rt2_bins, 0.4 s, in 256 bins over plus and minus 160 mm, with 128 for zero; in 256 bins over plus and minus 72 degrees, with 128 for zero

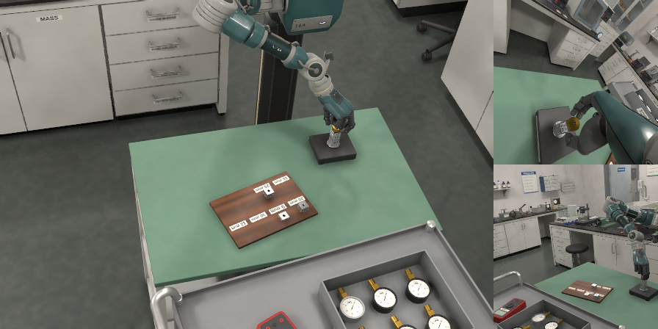R 464 -5 914, -1 -1 -100, 66 75 -1, 34, tips 15 22 124, 23 71 125, 7 71 125, -10 40 66, -21 39 60. Base. Camera 1763 -693 2351, -63 20 -75, 25 97 5

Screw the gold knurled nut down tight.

0 129 128 129 129 128 168 164 128 128 128 128 128 128 128 128 128 128 128 128 128 128 128 128 128 128
